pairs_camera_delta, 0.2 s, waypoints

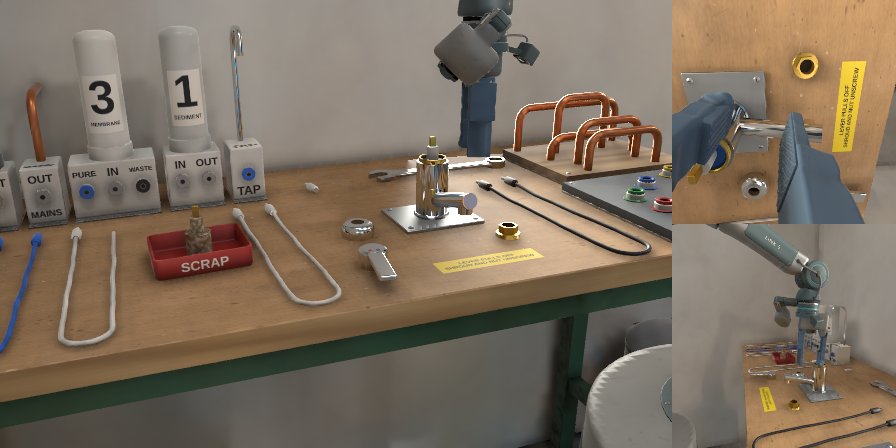R 204 -109 940, 1 96 28, 0 28 -96, 41. Camera 360, -3 -94 -35

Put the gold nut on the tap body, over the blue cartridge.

position x=+52 y=+63 z=-10 rotation rx=-1.2 ry=-41.0 rz=-16.3
